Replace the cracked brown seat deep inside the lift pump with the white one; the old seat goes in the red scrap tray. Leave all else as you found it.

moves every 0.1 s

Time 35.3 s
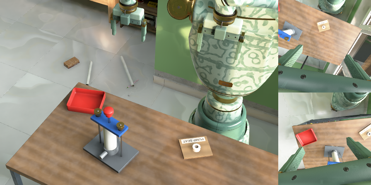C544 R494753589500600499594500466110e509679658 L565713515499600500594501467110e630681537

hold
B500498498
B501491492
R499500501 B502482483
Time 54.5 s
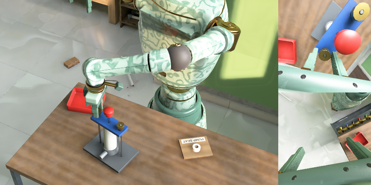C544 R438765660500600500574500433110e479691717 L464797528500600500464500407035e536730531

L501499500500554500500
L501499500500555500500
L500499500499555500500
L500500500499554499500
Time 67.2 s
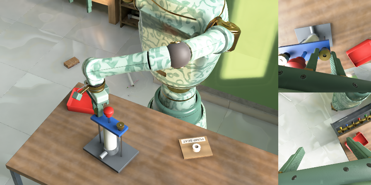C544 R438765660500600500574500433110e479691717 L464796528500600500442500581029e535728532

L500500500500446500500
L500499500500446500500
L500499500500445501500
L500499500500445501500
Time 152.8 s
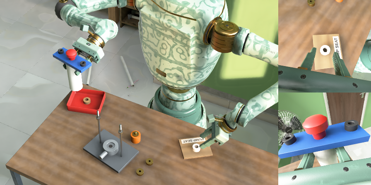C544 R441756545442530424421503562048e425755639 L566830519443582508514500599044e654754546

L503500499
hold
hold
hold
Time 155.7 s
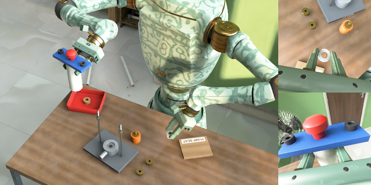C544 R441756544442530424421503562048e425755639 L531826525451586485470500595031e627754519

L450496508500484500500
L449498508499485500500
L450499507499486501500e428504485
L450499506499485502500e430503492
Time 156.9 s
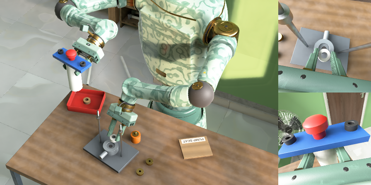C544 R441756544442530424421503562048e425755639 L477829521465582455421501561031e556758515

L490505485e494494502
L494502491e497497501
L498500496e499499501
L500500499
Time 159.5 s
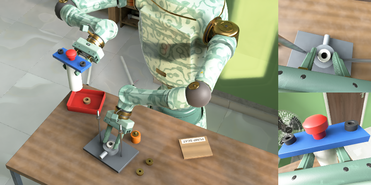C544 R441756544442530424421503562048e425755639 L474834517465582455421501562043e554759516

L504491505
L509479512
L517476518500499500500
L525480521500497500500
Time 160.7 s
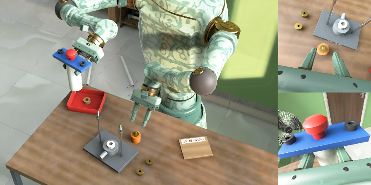C544 R441756545442530424421503562048e425754639 L502824538470582452414499552043e557743515

L502500501
hold
hold
L498506497500500499483
L496513493e496503501
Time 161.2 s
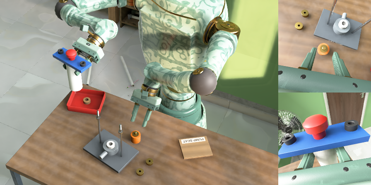C544 R441756545442530424421503562048e425755639 L502825537471583452414500552043e557743515

L495517491e494503502
L495517491e495505502
L496513493e497504501
L498509495e498504501
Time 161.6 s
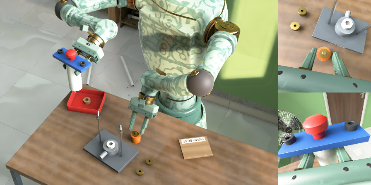C544 R441756544442530424421503562048e425755639 L500832534471583452414501552042e554745516

L499505497e498502501
hold
hold
L500499501
hold
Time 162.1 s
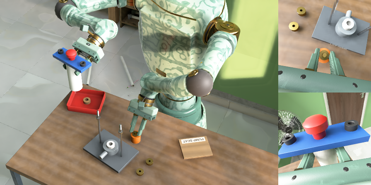C544 R441756545442530424421503562048e425755639 L500834533471583452414500552026e554746516

hold
L500499500500500500483
hold
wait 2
L501498501500500500497
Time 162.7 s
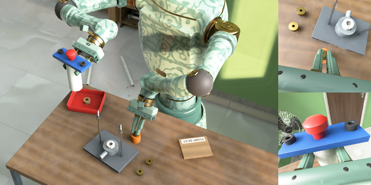C544 R441756544442530424421503562048e425755639 L499834533471583452414500552011e554746516

L501491501
L499483500
L492480498499502500500
L484480496499504500500
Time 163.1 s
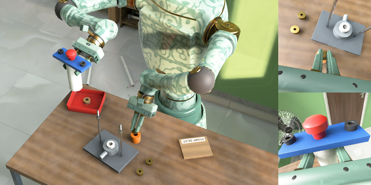C544 R441756544442530424421503562048e425755639 L498828532471583452415501553011e555742516

L472484492500506500500
L463488488500507501500
L464494483500506501500
L471500481500504500500e493503503
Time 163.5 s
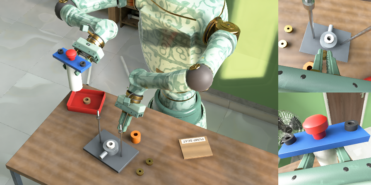C544 R441756544442530424421503562048e425755639 L486823528467583454420500559011e553740517

L477503480500503501500
L483505481
L489505485
L493504490
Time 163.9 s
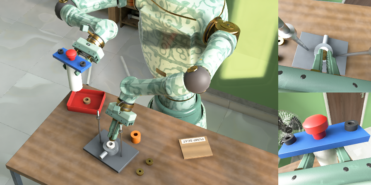C544 R441756544442530424421503562048e425755639 L476825519465583456422500562011e552743517

L496502495
hold
L500499500
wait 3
L500500500
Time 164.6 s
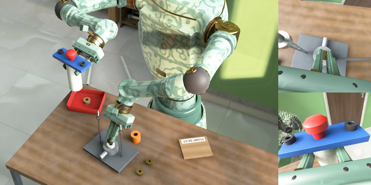C544 R441756544442530424421503562048e425755639 L475826518465582456422500562011e551744517

L500501500
L500503500
L501504501
L501505501
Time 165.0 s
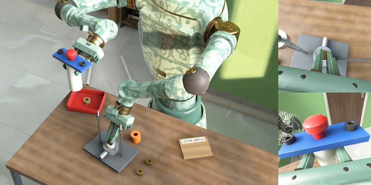C544 R441756544442530424421503562048e425755639 L474827517465582456422500562011e551745517

L501505501
L501505501
L500505500
L500504500
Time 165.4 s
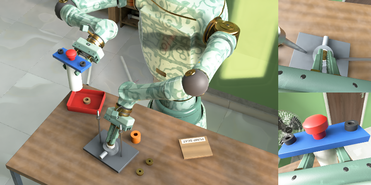C544 R441756544442530424421503562048e425755639 L475830518465582456422500562011e551747517

L501504500
L501499501
hold
hold
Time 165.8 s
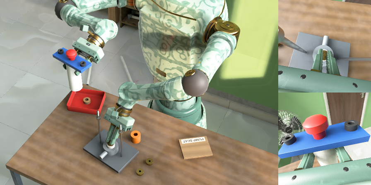C544 R441756544442530424421503562048e425755639 L474830518465582456422500562011e550747517

hold
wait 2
L500499500500500500540
L501499500500500500540
L501499501500500500540
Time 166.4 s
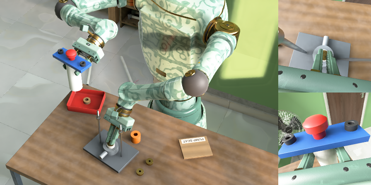C544 R441756544442530424421503562048e425755639 L475830517465582456422500562011e551747517

L501499501500500500540
L500499500500500500538
hold
L502497502
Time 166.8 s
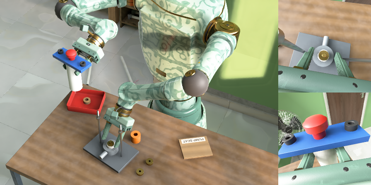C544 R441756544442530424421503562048e425755639 L475830517465583456422500562054e551747517

L506488507
L511481513500499500500
L519482518500498500500
L527489522500496500500
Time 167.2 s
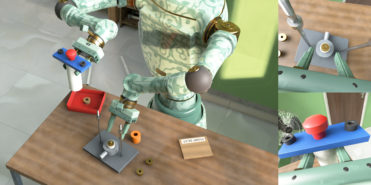C544 R441756545442530424421503562048e425755639 L481824523465582455420500561054e553742517

L534499525500495499500
L538506526500495499500e503496499
L539510526500495499500e500500500
L535511523500496500500e498504501
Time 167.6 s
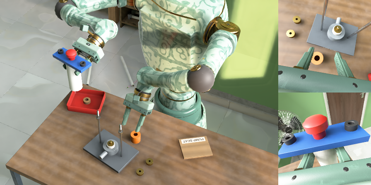C544 R441756545442530424421503562048e425754639 L497826534469583453416500555054e555741516

L526509518500496500500e496504501
L516506511500497499500
L508503505500498499500
L504501502
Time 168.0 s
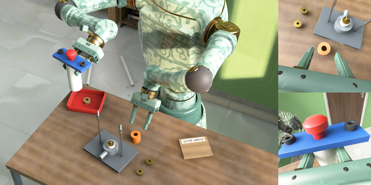C544 R441756544442530424421503562048e425755639 L503828538471583451414500551054e553742516

hold
hold
hold
L498508498e495500502
L496517494e491502504
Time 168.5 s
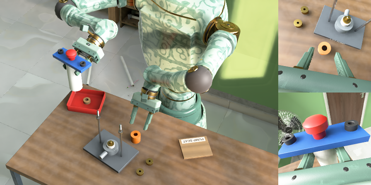C544 R441756545442530424421503562048e425755639 L502830538471583452414500551054e552742517

L495521491e491505504
L495521491e493506503
L495516492e494505503
L497511495e497504501
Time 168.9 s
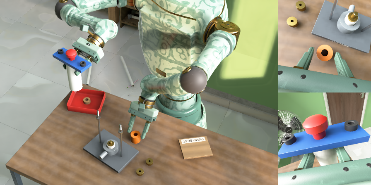C544 R441756544442530424421503562048e425754639 L500839534471583451414501551054e549745518

L499506497e499503500
Le500501500
L500499500
hold
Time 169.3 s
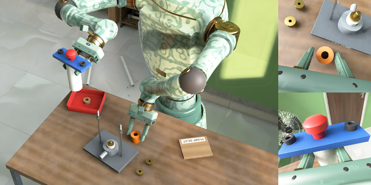C544 R441756544442530424421503562048e425754639 L500840533471583451414501551054e549745519

hold
hold
L500499501500500501483
hold
hold
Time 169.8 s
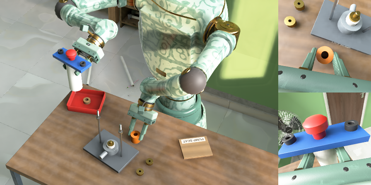C544 R441756544442530424421503562048e425755639 L499840533471582452414500551039e549746518

hold
L501495500
L501487500500500500497
L497478499500501500500
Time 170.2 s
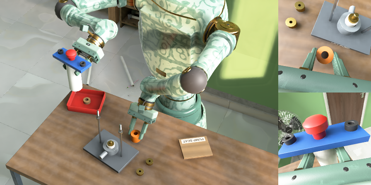C544 R441756544442530424421503562048e425755639 L499838533470582452414500552040e550744518

L490471498500503499500
L481467496500505500500e504474502
L470465492500506500500
L465470488500506500500
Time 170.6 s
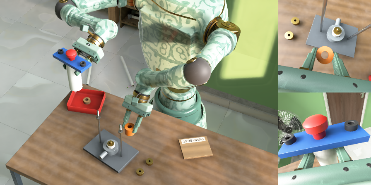C544 R441756545442530424421503562048e425755639 L491824531468583454418500557040e551734519

L466480483500506501500
L471492480500505501500
L477501478
L483505480
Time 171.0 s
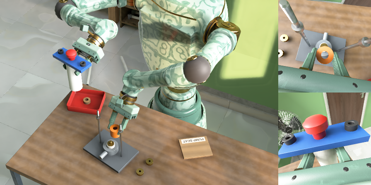C544 R441756544442530424421503562048e425755639 L478820522465583456422500562040e551734519

L489505485e496505501
L494503491
L497500496
hold
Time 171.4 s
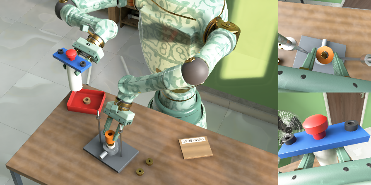C544 R441756544442530424421503562048e425755639 L474822517465583456422500562040e549736519

hold
hold
L501500501
L501501501
L501503500
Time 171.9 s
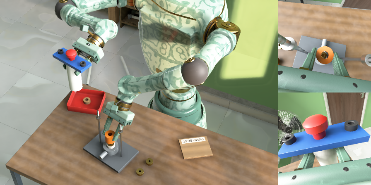C544 R441756544442530424421503562048e425755639 L474822518465583456422500562040e549736519

L501504500
L501504501
L500504501
L500505500
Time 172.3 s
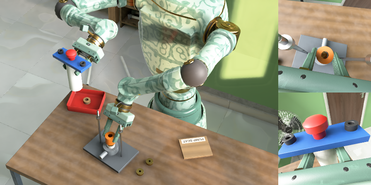C544 R441756544442530424421503562048e425755639 L474824517465583456422500562040e549737519

L501505500
L501504501
L500504501
L500505501
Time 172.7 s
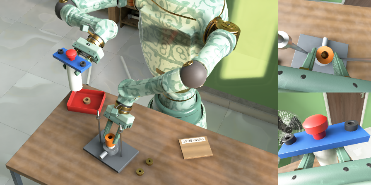C544 R441756545442530424421503562048e425755639 L474827517465583456422500562040e548739519

L501505501
L501505501
L500504500
L500504500
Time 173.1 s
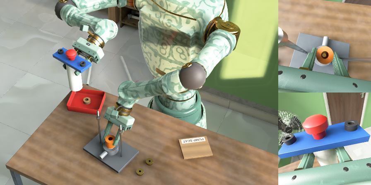C544 R441756544442530424421503562048e425755639 L474829517465583456422500562040e548741519

L500505501
L501505501
L501504500
L501499500
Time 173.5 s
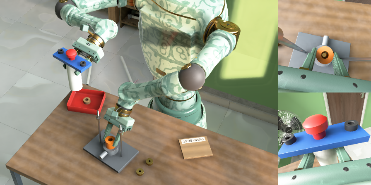C544 R441756545442530424421503562048e425754639 L474830518464582456422500562040e548742519

hold
hold
hold
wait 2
L500499500500500500513
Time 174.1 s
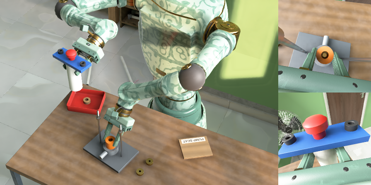C544 R441756544442530424421503562048e425755639 L475830517465583456422500562040e548742519

hold
hold
hold
R501499501 L501499501
R503501501 L503494504
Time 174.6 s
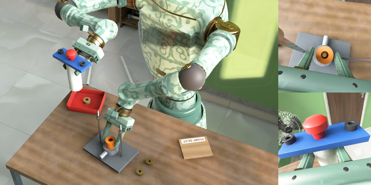C544 R441756545442530424421503562048e425755639 L475830518465583456422500562053e548742519

R505503500 L506487507
R507505500 L508482510
R509507500 L510481511500500499500
R511509500 L514483510502503496500
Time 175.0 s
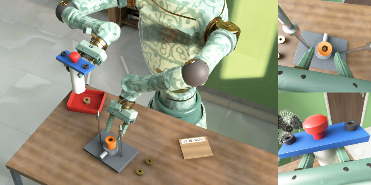C544 R443759544442530424421503562048e426756638 L478824521465583456422500562053e550737519

R512511500 L519486508504507492500
R513511500 L528488505505509489500
R513511500 L537490501506511487500
R513512500 L542494493508512487500
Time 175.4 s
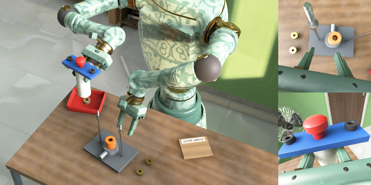C544 R449765544442530424421503562048e428760635 L491818523474591468433507574053e559729516

R514512500 L543498486508512487500e542500487
R514512499 L540502479508512488500e542511487
R514512499 L536507474509512488500e536513490
R514512499 L529512472509512489500e525516493
